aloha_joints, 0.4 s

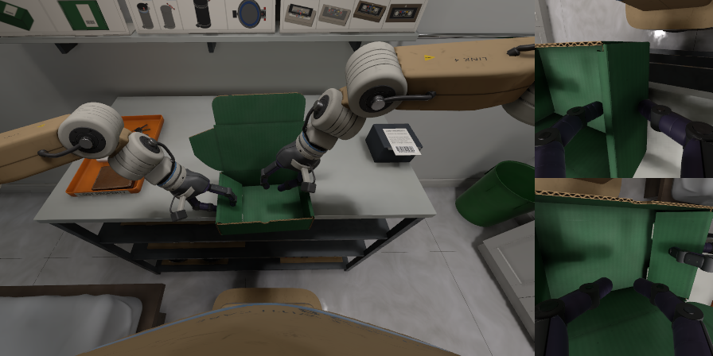R joints 100 16 -103 99 -53 7 82, 384 -18 879, 1 42 -91, -6 91 42, 21, tips 0 -20 145, 0 18 148. L joints 71 40 -79 111 -64 -5 68, 359 116 824, 3 -51 -86, -6 86 -51, 34, tips 0 23 145, 0 -28 145. Torso joints 452. Base. Head 0 54. Camera 99 1 1311, 58 0 -81, 0 -100 0
[1.240, 0.706, -1.376, 1.936, -1.113, -0.090, 1.182, 0.27, 0.000, 0.023, 0.145, 0.000, -0.028, 0.145, 1.742, 0.277, -1.803, 1.732, -0.926, 0.128, 1.440, 0.17, 0.000, -0.020, 0.145, 0.000, 0.018, 0.148, 0.452, 0.000, 0.000, 0.000, -0.002, 0.944]

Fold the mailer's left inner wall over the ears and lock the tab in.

[1.497, 0.406, -1.621, 1.834, -1.296, -0.104, 1.477, 0.07, 0.000, 0.013, 0.143, 0.000, -0.012, 0.143, 1.736, 0.429, -1.747, 1.858, -0.815, 0.123, 1.472, 0.26, 0.000, -0.026, 0.146, 0.000, 0.025, 0.147, 0.452, 0.000, 0.000, 0.000, -0.001, 0.944]
